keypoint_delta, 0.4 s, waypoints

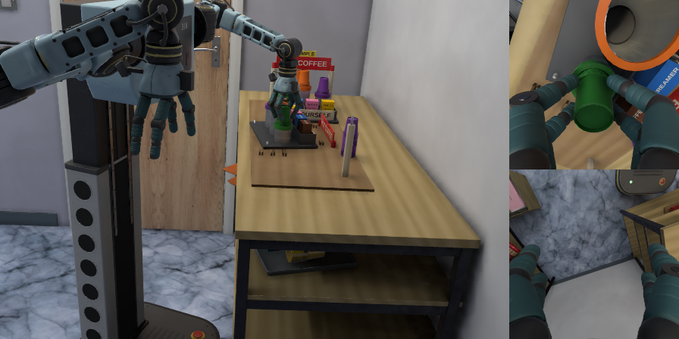R -140 311 867, 0 100 0, 35 0 94, 112, tips 19 -66 131, 19 66 131, -19 66 131, -19 -66 131. L 129 507 1709, 0 100 -1, 81 1 58, 28, tips 19 21 130, 19 -24 131, -19 -24 131, -19 22 131. Base. Camera 619, 2 39 92, 100 -6 0

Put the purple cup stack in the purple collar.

R500500500t500500500i500500500m500500500r500500500 L500495499509501506492501494t500507500i500496500m500496500r500506500 B500500500
